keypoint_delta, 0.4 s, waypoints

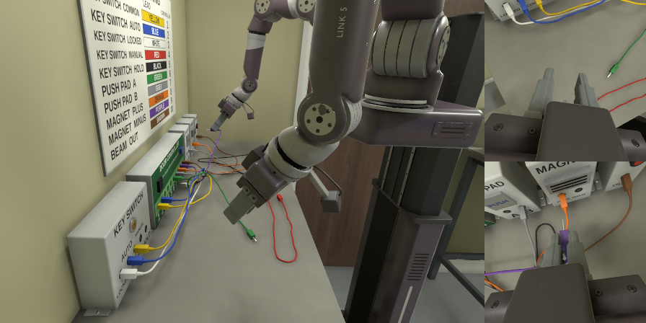R -100 287 1131, -58 81 2, 8 3 100, 11. L 6 248 415, -47 82 33, 57 -1 82, 31. Base. Camera 419, 1 36 93, 100 -4 0

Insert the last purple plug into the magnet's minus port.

R466504539502501502498500480 L500500500
